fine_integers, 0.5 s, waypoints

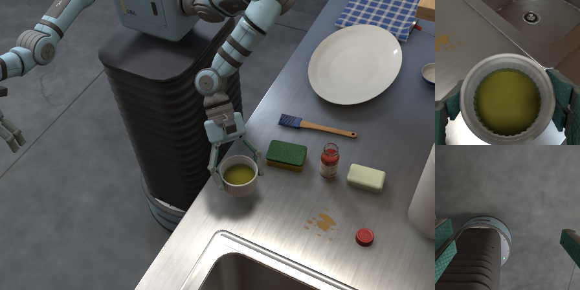R 552 -212 16, 0 0 -100, 0 -100 0, 120. L 420 480 84, 48 52 -71, 75 -67 1, 87. Camera 984 843 1027, -51 -38 -77, -49 87 -10
55239,-21173,1619,31410,-9,-28,11993,42042,47973,8424,-24162,-10852,-10075,8697

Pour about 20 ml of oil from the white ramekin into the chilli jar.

55275,-21163,1619,31413,-14,-22,12000,39100,50047,12501,-21540,-14167,-8791,7537
